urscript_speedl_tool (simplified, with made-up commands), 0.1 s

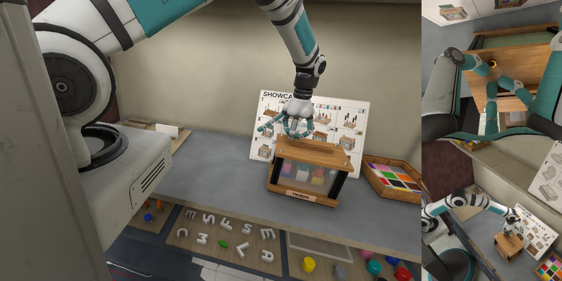R 322 310 665, 0 100 0, 19 0 -98, 20, tips 0 -18 133, 113 -37 129, 10 15 132, -11 15 132, -113 -37 129. Base. Camera 486, 3 46 89, 100 -6 0

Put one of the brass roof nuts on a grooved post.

speedl(in_tool([0.000, 0.000, 0.000, 0.00, 0.00, 0.00]), a=5)
rq_move(222)
set_thumb([0.000, 0.000, 0.000])
set_index([0.000, 0.000, 0.000])
set_middle([0.000, 0.000, 0.000])
set_ring([0.000, 0.000, 0.000])
set_little([0.000, 0.000, 0.000])
set_base([0.000, 0.000, 0.00])
